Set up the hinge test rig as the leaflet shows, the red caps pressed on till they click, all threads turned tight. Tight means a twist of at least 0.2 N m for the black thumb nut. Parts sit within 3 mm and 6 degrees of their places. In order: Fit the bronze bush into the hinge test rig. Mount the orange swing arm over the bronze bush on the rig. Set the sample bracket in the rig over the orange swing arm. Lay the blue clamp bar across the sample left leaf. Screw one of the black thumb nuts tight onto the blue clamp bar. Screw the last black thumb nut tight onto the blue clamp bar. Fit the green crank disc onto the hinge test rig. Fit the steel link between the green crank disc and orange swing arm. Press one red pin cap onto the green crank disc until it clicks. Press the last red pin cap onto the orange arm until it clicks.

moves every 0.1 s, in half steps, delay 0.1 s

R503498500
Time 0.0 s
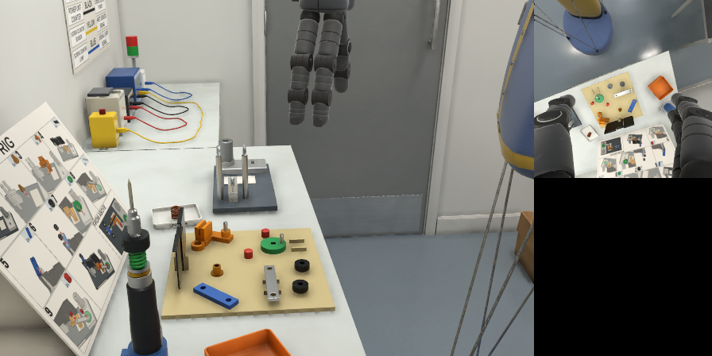C522 R524545440500600501467500406152t500408677i515590678m485590678e538441546

R500498503
R500498507 B500500502
R497498510500502500500 B500500505
R496498512500504500500 B500500508
R495498516500504500500 B500500509
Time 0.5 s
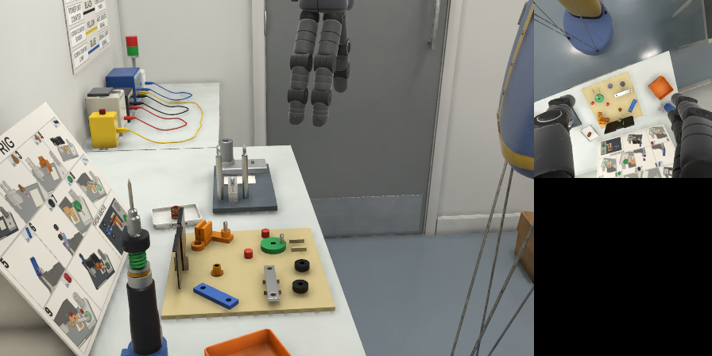C522 R523545440500600500467500406152t500408677i515590678m485590678e536441546

R493498522500504500500 B500500511
R492498527500506500500 B500500514
R491498528500506500500 B500500516
R489496532500506500500 B500500517
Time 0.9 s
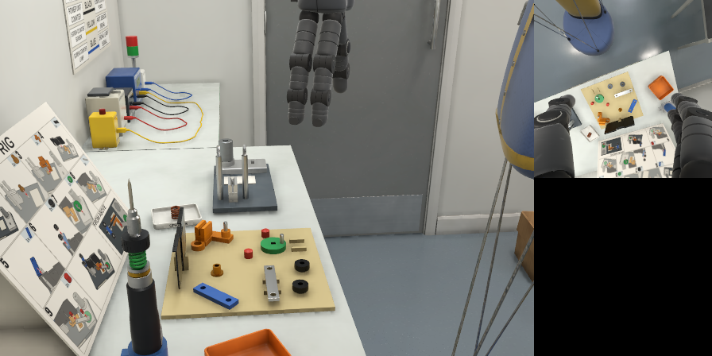C522 R524545440500600500467500406152t500408677i515590678m485590678e534442547

R487496535502508501500 B500500518
R485498536502508501500 B500500520
R486498539500508500500 B500500522
R486498542500510500500 B500500522
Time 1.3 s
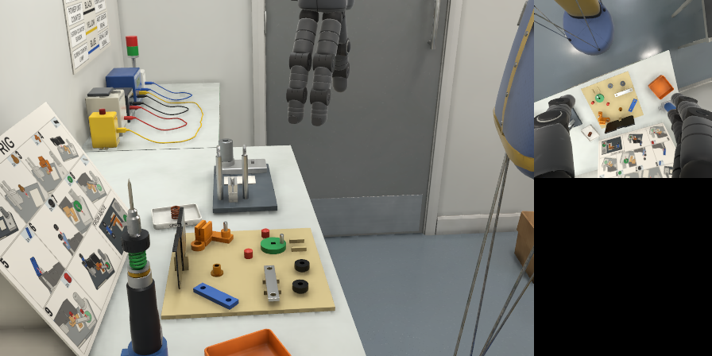C522 R523545440500600501467500406152t500408677i515590678m485590678e531442547

R483498542500510500500 B500500523
R483498542500508500500e497500540 B500500523
R482498544502508501500e498498543 B500500523
R485498544502510501500e496500542 B500500524
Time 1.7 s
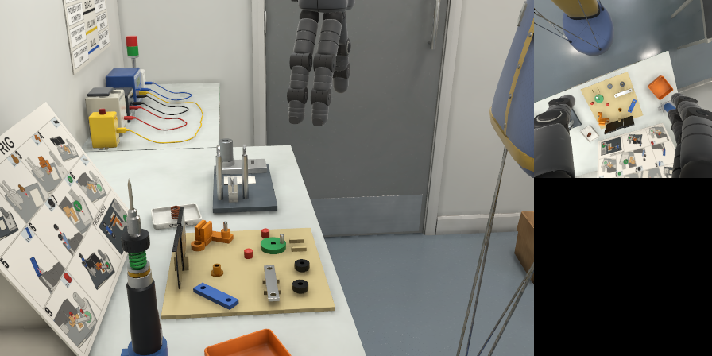C522 R523545440500600500467500406152t500408677i515590678m485590678e525442547

R485498541500510500500 B500500523
R485498541500508500500 B500500522
R485498541501508498500 B500500522
R485498536501508498500 B500500521
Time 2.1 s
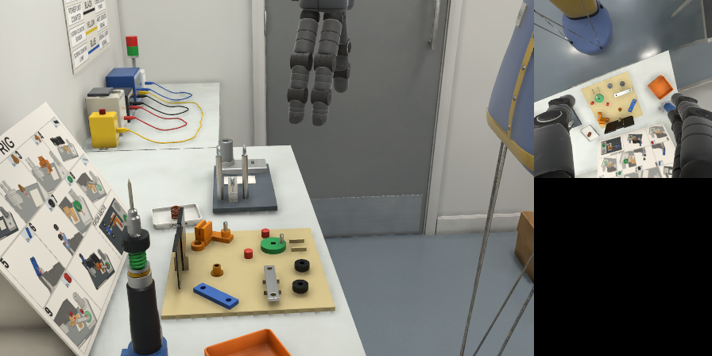C522 R524545440499600500467500406152t500408677i515590678m485590678e522443547

R488498533502508501500 B500500519
R489498532502508501500 B500500518
R490498527500506500500 B500500517
R491500526500506500500 B500500515
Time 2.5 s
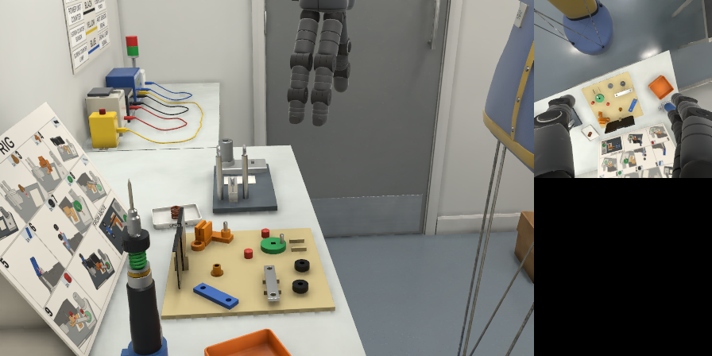C522 R524545440500600500467500406152t500408677i515590678m485590678e517444547

R492500521 B500500513
R494498518500504500500 B500500511
R495498514 B500500508
R497498510500502500500 B500500506
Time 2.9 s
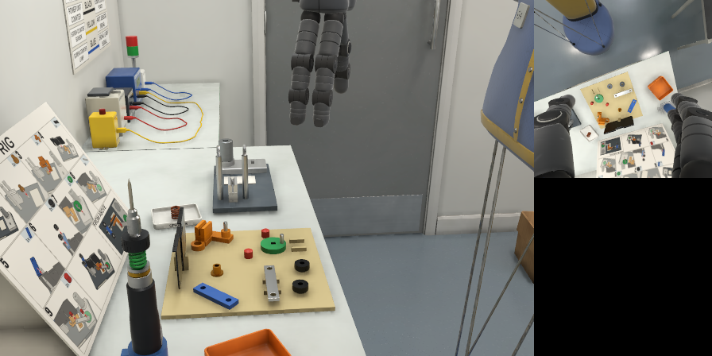C522 R524545440500600500467500406152t500408677i515590678m485590678e515444547

B500500504
R502498501502502501500
Re502494497
R502498497
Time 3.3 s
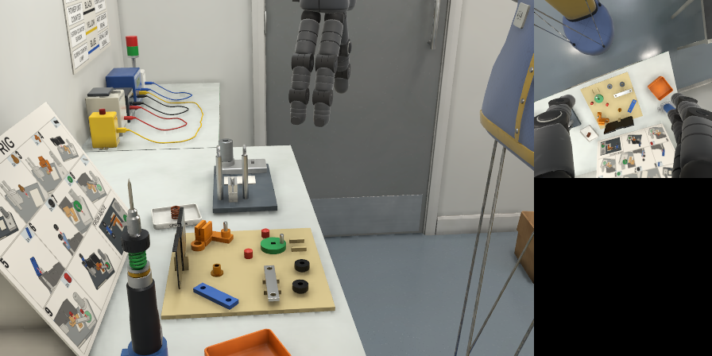C522 R524545440499600500467500406152t500408677i515590678m485590678e514444546

hold
hold
hold
hold
hold
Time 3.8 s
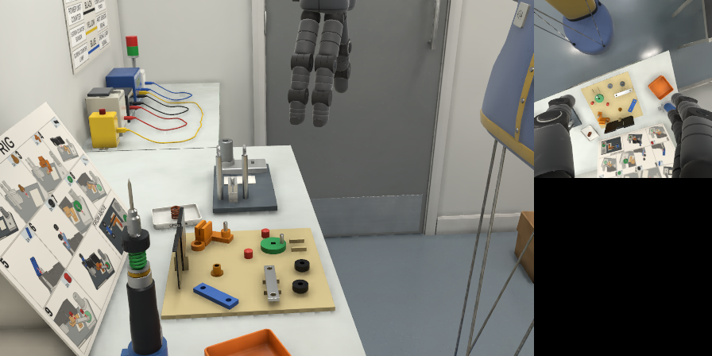C522 R524545439499600501467500406152t500408677i515590678m485590678e515443546

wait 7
R504476498t500508500i500492500m500492500e516468502
R504448498t500512500i500488500m500488500e535436506
R503416500t500511500i500489500m500489500e541428508
R501396498t500509499i500490499m500490499e540436510
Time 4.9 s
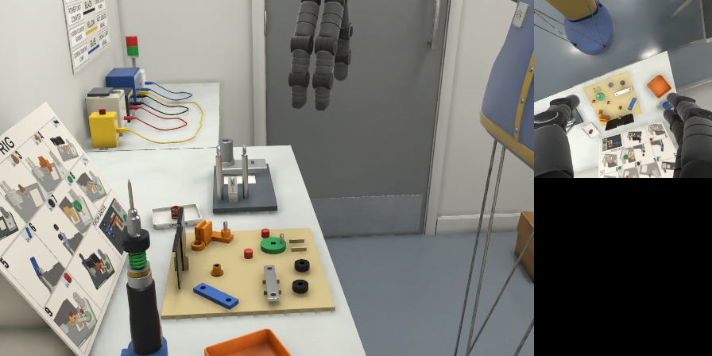C522 R524535440499600501467500406137t500419677i515579679m485579679e521432547

R500382497t500507499i500489499m500489499
R500380497t500506500i500489500m500489500
R498376499t500506500i500488500m500488500
R493390502t500507500i500488500m500488500e556432499
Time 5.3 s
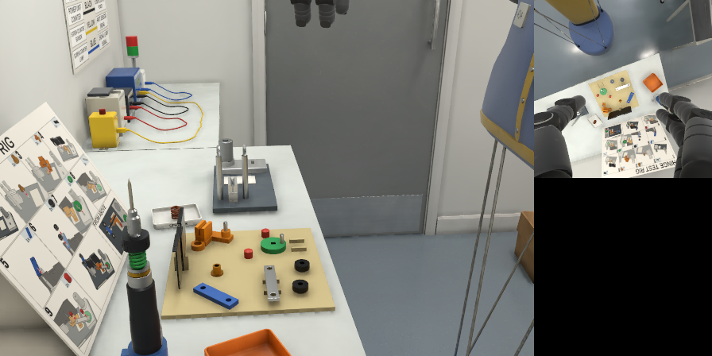C522 R523508440499600500467500406116t500427677i515566678m485566678e531418549

R464454511503498500500t500508500i500488500m500488500e552440504
R434530521502496501500t500508500i500488500m500488500e536460509
R422576527500496500500t500509500i500488500m500488500e517480510
R428594526500494500500t500509500i500488495m500488495e487514510
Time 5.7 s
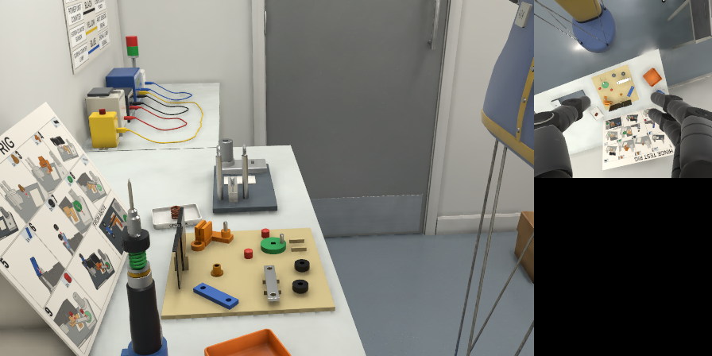C522 R514507443499600501469501405095t500436677i515553678m485553678e539409550

R435600524499492502500t500509500i500488489m500488489e459544512
R438604523497490500500t500509500i500487483m500487483e448556513
R440600523497490500500t500509500i500489487m500489487e450558510
R442602521499492502500t500512493i500489492m500489492e454560505
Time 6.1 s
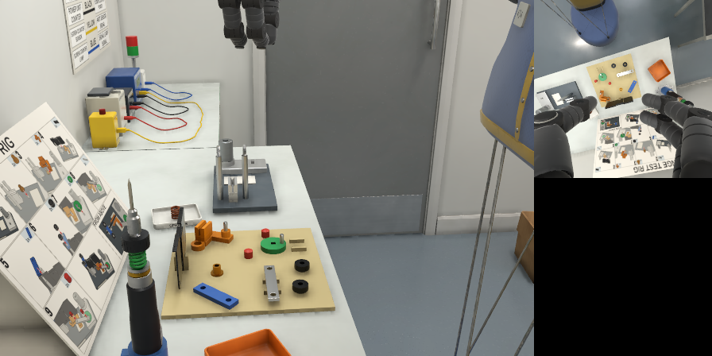C522 R497532450501600500476500403064t500448677i515534662m485534662e530418552

R447598518499492502500t500512489i500490498m500490498e456558502
R451590516500492503500t500512484i500488499m500488499e451568506
R454594515500494503500t500512488i500495500m500495500e448576506
R455606517499494502500t500509493i500495500m500495500e453574503
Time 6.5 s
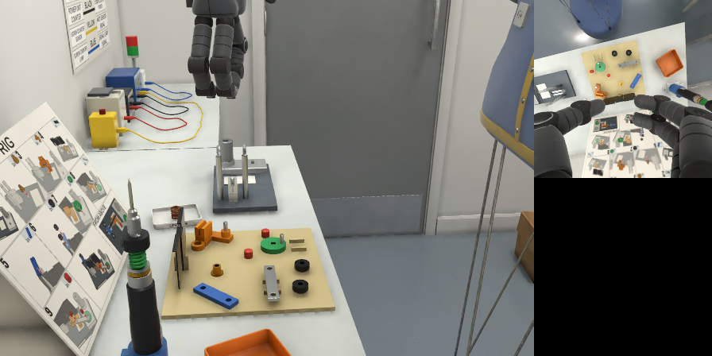C522 R485552454500600500481501402036t500464661i515523660m485523660e521432553

R462616514499494502500t500507497e458572496
R476618509t500506499e460576493
R490622503t500505500e461580489
R498624499t500507500e462584487
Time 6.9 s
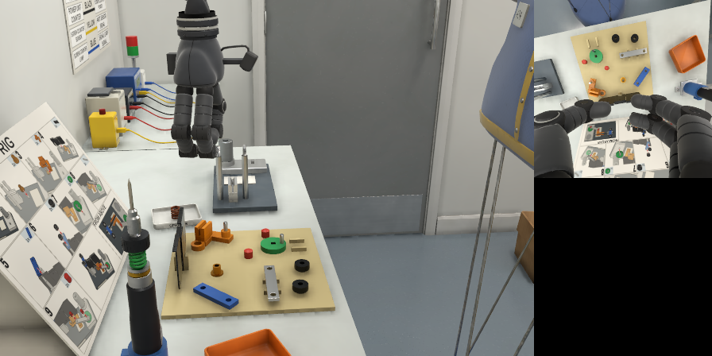C522 R478575457501600500484500401026t500472658i515521660m485521660e514443552

R502622497e466582485
R504620498t500501499i500498499m500498499e469584485
R506610499t500502498i500496498m500496498e475576484
R506594499t500501500i500499500m500499500e480568487
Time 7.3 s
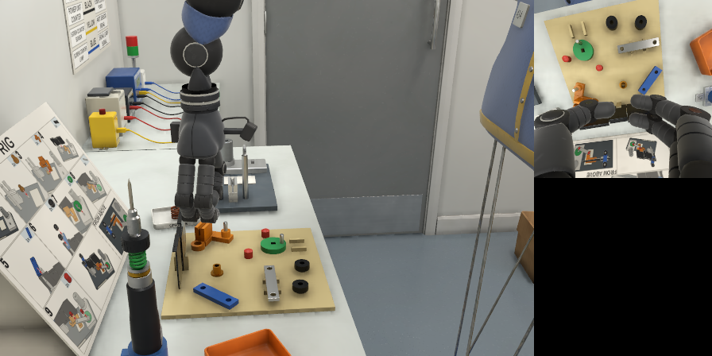C522 R477604457501600501484501401019t500477658i515519659m485519659e506464547

R505570496t500503499i500498499m500498499e484554491
R504550498t500501501i500502501m500502501e489540494
R503528500e494526495
Re497512500
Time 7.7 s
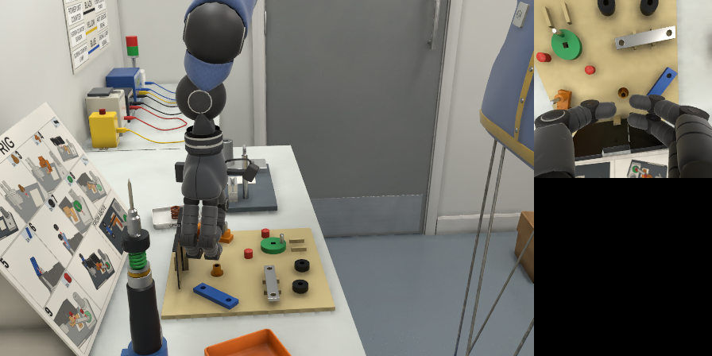C522 R478616457500600500484500401018t500479658i515519659m485519659e504472546

hold
hold
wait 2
R502498497
R504496495
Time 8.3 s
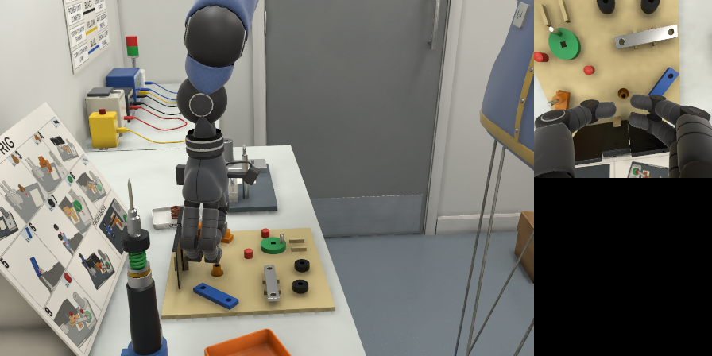C522 R478616457500600500484500401018t500478658i515520660m485520660e504472546

hold
hold
R501500498
R501510498
R503520500
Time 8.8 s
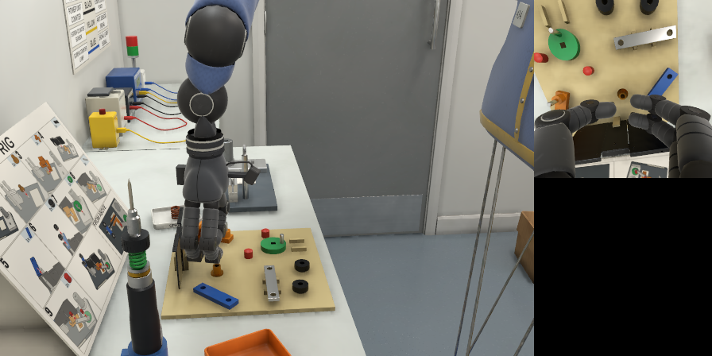C522 R478616456500600500484500401018t500478658i515520660m485520660e504472546

R503524500
R502522501
R503520500
R503518500
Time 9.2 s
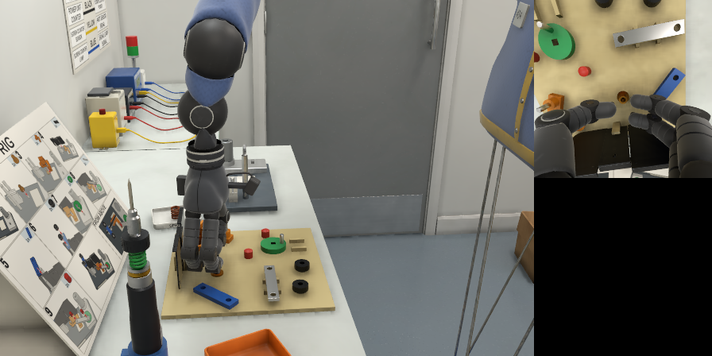C522 R478622457500600500484500401018t500478658i515520660m485520660e503476545

R501512498
R501502498
hold
Rt500504500i500496500m500496500
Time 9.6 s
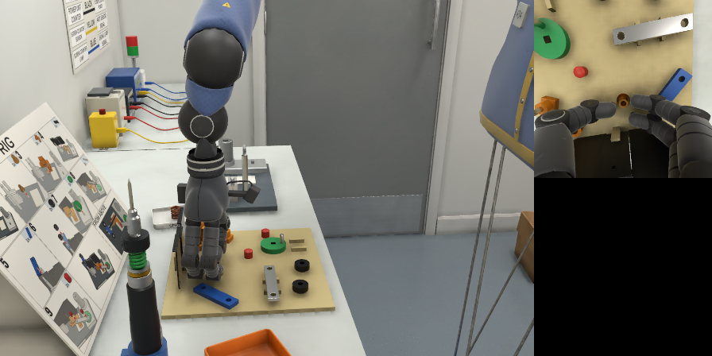C522 R478624457500600500484500401018t500478658i515520660m485520660e502478545

Rt500505500i500495500m500495500
Rt500505500
Rt500504500i500495500m500495500
Ri500495500m500495500
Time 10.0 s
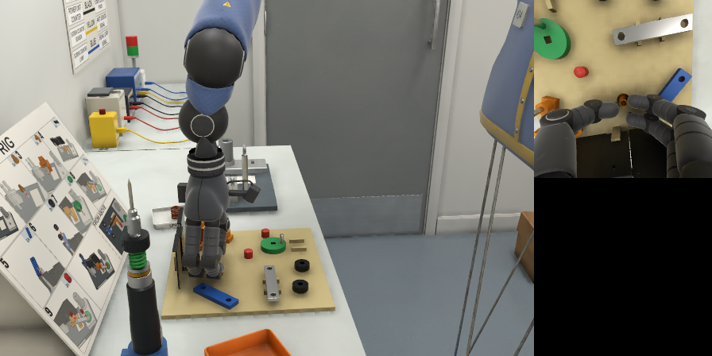C522 R478624457500600500484500401009t500483658i515515660m485515660e502478545

Rt500503500i500495500m500495500
Rt500499500i500501500m500495500
Ri500500499m500495500
Rt500501499i500498499m500500499
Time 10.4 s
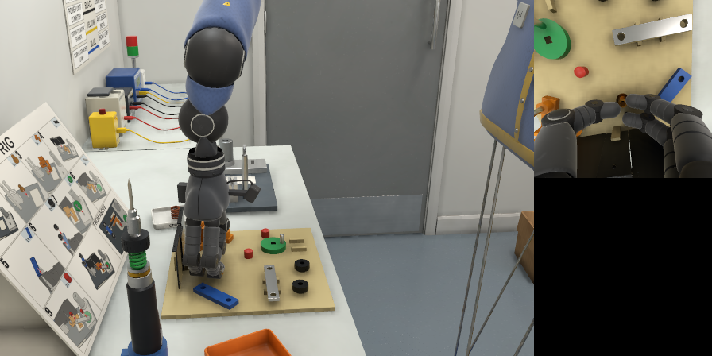C522 R478624457500600500484500401004t500484659i515513660m485509660e502478545

Rt500504499i500496499m500500499
Rt500504498i500495499m500500499
Rt500505498i500495498
Ri500494497m500498499
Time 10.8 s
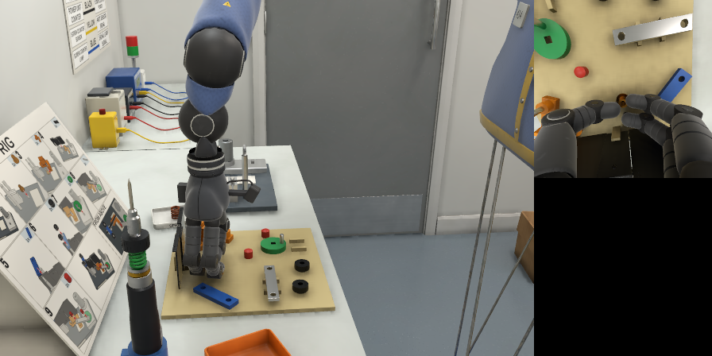C522 R478624457500600500484500401003t500485659i515513661m485509659e502478545

Rt500505497
hold
R501496498
R501474498e503484502
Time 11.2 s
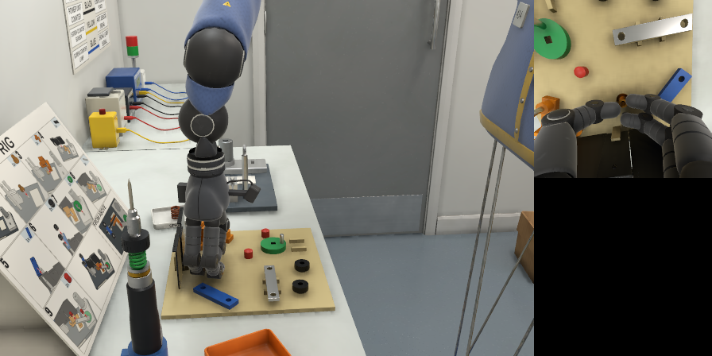C522 R478624457500600500484500401002t500485659i515513661m485507658e502478545

R502448501e507464510
R503418512e512444524
R503402532500502500500e515436544
R503410562501514498500e513444572
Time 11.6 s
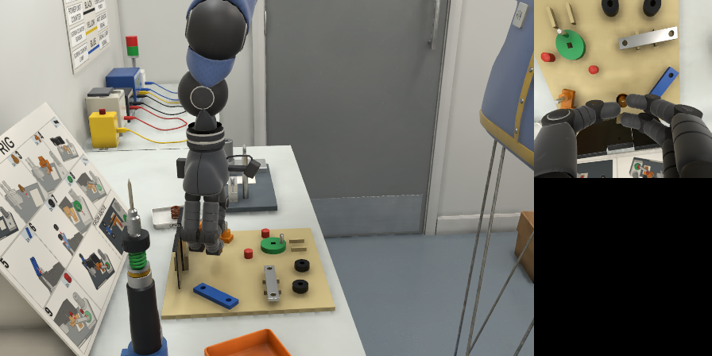C522 R478611459499600500484500401002t500485659i515513661m485507658e504470548

R500430590501528498500e512460594
R501448603500536497500e513474607
R503460607500542497500e515482611
R503468610501548498500e516492606
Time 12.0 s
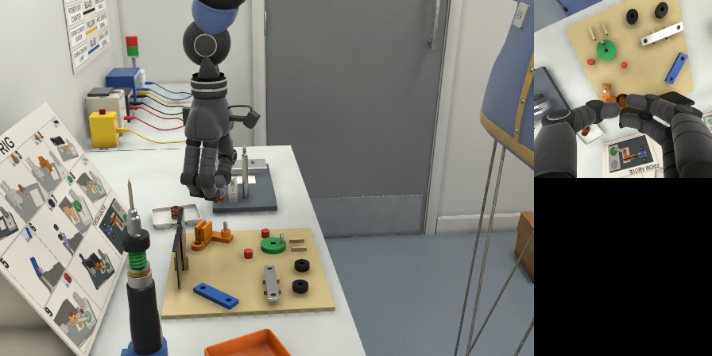C522 R478596482500600499459499409002t500485659i515513661m485507658e509458574

R503470607503550500500e520496604
R502472604501550498500e524498602
R502474604501550498500e527498598
R501474606501550498500e531500595
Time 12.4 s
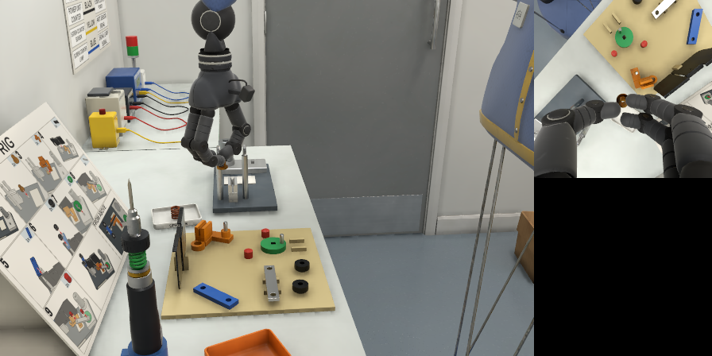C522 R478590506499600499427499431002t500485658i515513661m485507658e514456598

R503474607501548498500e536502596
R503476610501546498500e542502598
R503482610503544500500e542506591
R502496614503536500500e543514589
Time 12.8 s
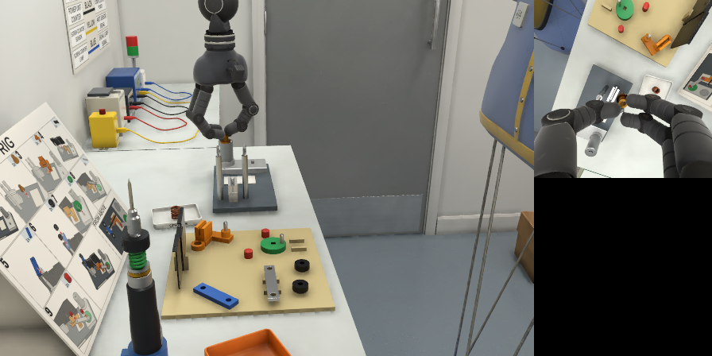C522 R479586531499600499408499461002t500485658i515513661m485507658e524456620

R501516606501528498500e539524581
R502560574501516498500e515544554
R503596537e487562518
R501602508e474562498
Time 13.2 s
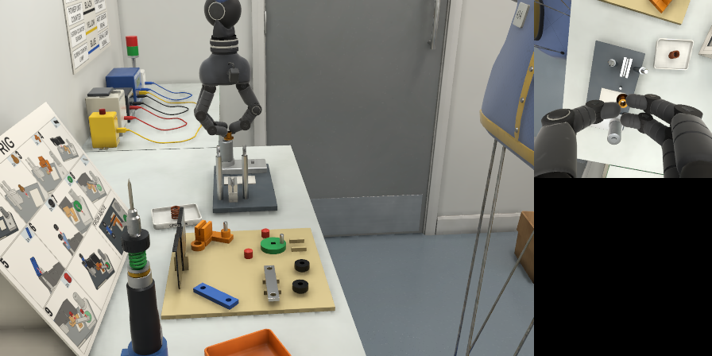C522 R479598548500600499404500474002t500485658i515513661m485507658e528465632

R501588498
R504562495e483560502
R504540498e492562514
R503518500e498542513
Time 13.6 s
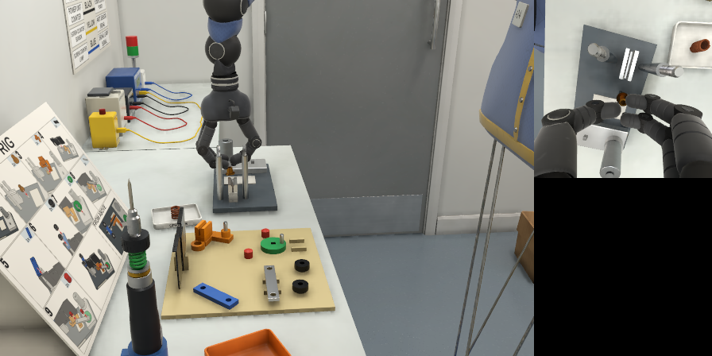C522 R479614548501600500404501473000t500489656i515509658m485507658e524477633

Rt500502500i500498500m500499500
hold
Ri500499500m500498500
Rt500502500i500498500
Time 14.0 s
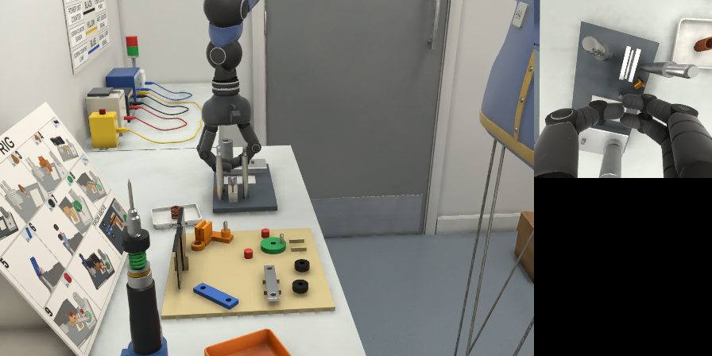C522 R479614548500600500404500473000t500490656i515507658m485506658e524479633

Rm500498500
Ri500498500
Rt500497504i500504505m500504505
Rt500478517i500524518m500524518
Rt500449525i500552524m500558523
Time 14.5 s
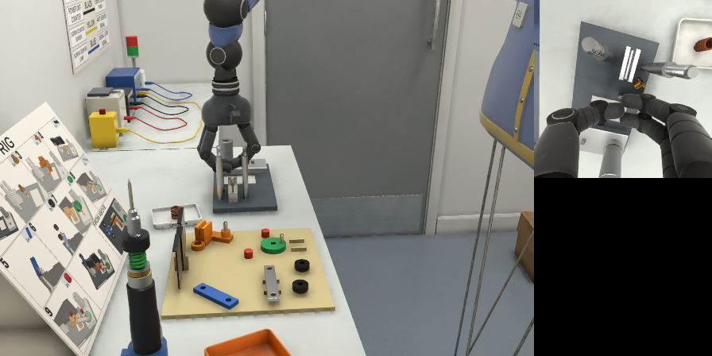C522 R479614548500600500404500473003t500486662i515512665m485511665e524479633

Rt500429516i500566517m500561518
Rt500442504i500559503m500555504
Rt500467496i500537495m500532496
Rt500487497i500519495m500520495
